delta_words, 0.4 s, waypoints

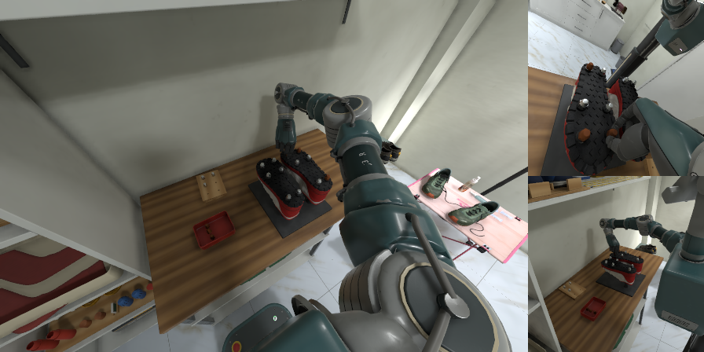R 98 485 539, 0 100 -1, 1 -1 -100, 3, tips 18 34 124, 16 59 126, 6 45 63, -10 41 57, -21 41 52. Base. Head -30 49. Camera 677, 0 76 65, 100 0 0

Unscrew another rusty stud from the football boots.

R right 1 up 1 near 1 ccw 54 close 3t499528487i507467483m500501499r500502499l500501500 B500500500
